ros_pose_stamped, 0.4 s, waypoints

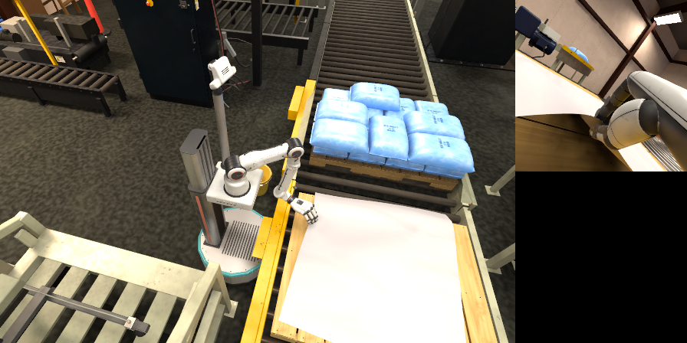R 577 60 719, 60 -23 -76, 70 -30 65, 0, tips 22 54 177, 29 74 179, 6 70 177, -17 67 171, -39 73 155. Camera 460 -962 2328, -17 63 -76, 97 26 -1
pose: {position: {x: 0.5769, y: 0.0600, z: 0.7185}, orientation: {x: 0.783, y: 0.518, z: 0.199, w: 0.281}}
gripper: {position: 0.0000}
thumb: {thumb_x: 0.0222, thumb_y: 0.0536, thumb_z: 0.1772}
index: {index_x: 0.0286, index_y: 0.0738, index_z: 0.1790}
middle: {middle_x: 0.0056, middle_y: 0.0705, middle_z: 0.1770}
ring: {ring_x: -0.0166, ring_y: 0.0668, ring_z: 0.1713}
little: {little_x: -0.0393, little_y: 0.0727, little_z: 0.1551}

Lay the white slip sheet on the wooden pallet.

pose: {position: {x: 0.5760, y: 0.0181, z: 0.6760}, orientation: {x: 0.756, y: 0.544, z: 0.215, w: 0.294}}
gripper: {position: 0.0001}
thumb: {thumb_x: 0.0248, thumb_y: 0.0875, thumb_z: 0.1629}
index: {index_x: 0.0277, index_y: 0.0526, index_z: 0.1704}
middle: {middle_x: 0.0064, middle_y: 0.0621, middle_z: 0.1733}
ring: {ring_x: -0.0166, ring_y: 0.0667, ring_z: 0.1712}
little: {little_x: -0.0392, little_y: 0.0733, little_z: 0.1551}
